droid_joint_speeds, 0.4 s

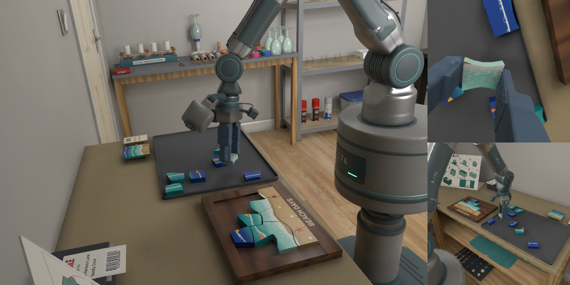R joints 3 32 110 14 32 30, 578 2 67, 14 12 -98, 69 70 18, 45. Torso joints 90. Base. Camera 856 878 515, -25 -88 -40, -95 30 -8

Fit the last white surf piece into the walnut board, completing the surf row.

[-0.46, 0.07, -0.14, 0.04, 0.16, -0.45, 0.56, 0.000, 0.000, 0.000, 0.000]
